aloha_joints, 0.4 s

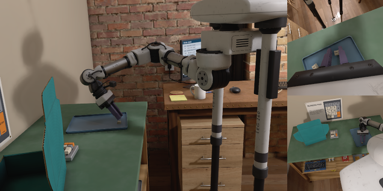R joints 78 103 -103 93 -55 104 -139, 583 -235 43, -52 27 -81, 47 88 0, 22. Torso joints 602. Base. Camera 832 965 475, -29 -92 -27, -95 31 -5
[1.360, 1.792, -1.804, 1.631, -0.961, 1.812, -2.435, 0.20, 0.602, 0.000, 0.000, 0.000]

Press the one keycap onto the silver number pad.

[1.360, 1.775, -1.816, 1.636, -0.984, 1.793, -2.433, 0.20, 0.602, 0.000, 0.000, 0.000]
